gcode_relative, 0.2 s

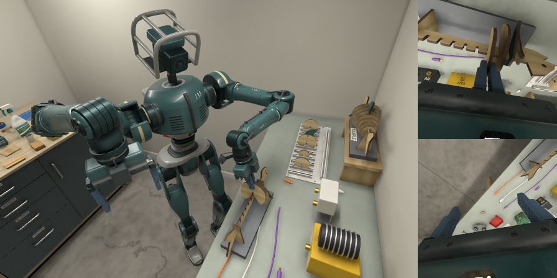R 474 -339 433, 0 0 -100, 12 99 0, 110. L 453 57 167, 23 11 -97, -43 90 0, 5. Base. Camera 879 -341 811, -71 40 -58, 55 82 -12

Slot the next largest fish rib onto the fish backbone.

T2 G91 G1 X0.3 Y0.3 Z-4.3 A0.0 B0.0 C0.0 S0.0
